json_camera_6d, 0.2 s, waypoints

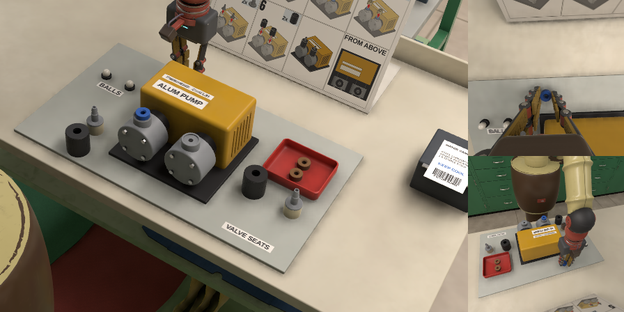R -95 -159 1603, -9 70 71, 86 41 -30, 24. Camera 1880, 9 -69 -72
{"arm": {"position": [-0.095, -0.159, 1.603], "rotation": [0.505, -0.586, 0.634, 0.859, 0.415, -0.301], "gripper": 0.024}}

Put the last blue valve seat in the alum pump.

{"arm": {"position": [-0.089, -0.198, 1.548], "rotation": [0.502, -0.585, 0.638, 0.860, 0.418, -0.293], "gripper": 0.015}}
